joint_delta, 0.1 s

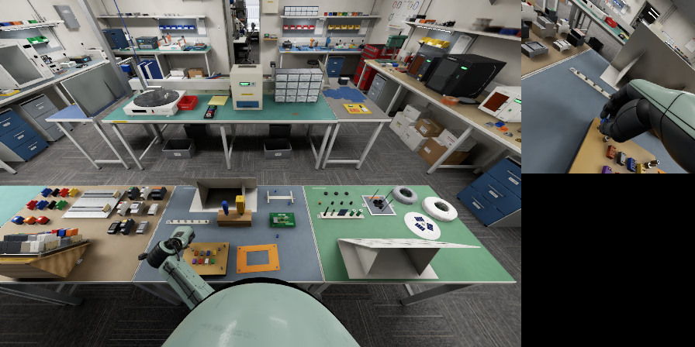R joints -53 7 97 -30 -78 52, 469 368 87, 4 2 -100, 100 2 4, 5, tips 20 45 149, 31 71 150, 8 67 150, -14 50 70. Torso joints 750. Base. Head 0 45. Camera 111 0 933, 71 0 -71, 0 -100 0

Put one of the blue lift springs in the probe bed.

R499494499496508505495t501504499i499496498m500500500r500500500 B500500500 E500500
